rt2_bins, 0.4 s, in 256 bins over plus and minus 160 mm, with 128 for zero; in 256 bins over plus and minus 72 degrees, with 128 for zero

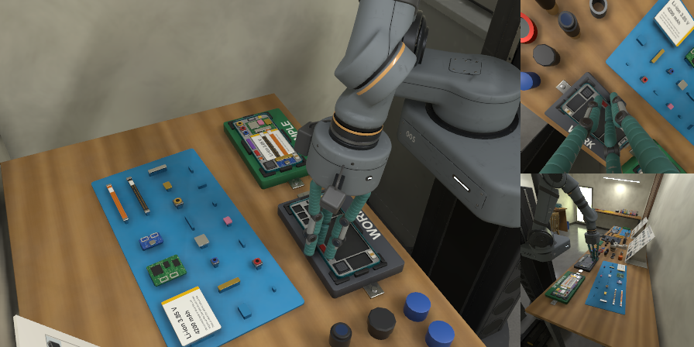R 403 95 41, 16 1 -99, 99 -1 16, 20. Base. Camera 698 519 648, -31 -67 -67, -91 42 0

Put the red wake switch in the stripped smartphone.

0 128 128 128 128 128 128 186 128 128 128
